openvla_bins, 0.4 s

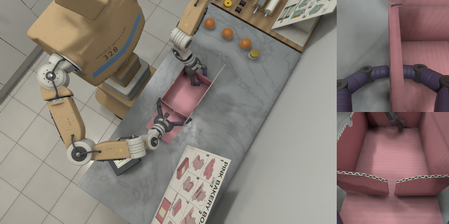R 34 -14 1044, 49 -59 64, 82 56 -11, 126, tips 0 -89 137, 0 87 138. L 176 -156 1105, 51 55 66, -57 79 -21, 6, tips 0 12 129, 0 -11 130. Base. Camera 1068, 0 -19 -98

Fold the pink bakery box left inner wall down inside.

128 128 128 142 138 126 255 128 127 128 128 129 128 129 127 120 132 130 128 19 128 129 128 128 127 128 128 128 128
